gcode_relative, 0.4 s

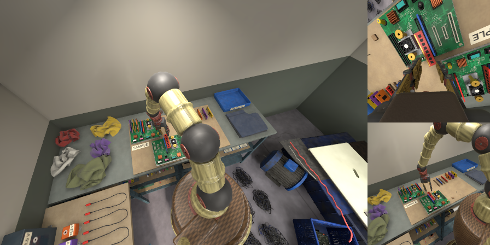R 580 -98 110, -8 -13 -99, 68 72 -16, 43. Base. Camera 37 145 1045, 46 -37 -81, -63 -78 0

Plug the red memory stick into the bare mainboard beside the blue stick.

G91 G1 X14.4 Y-4.0 Z-20.3 A0.5 B2.0 C18.1 S42.6
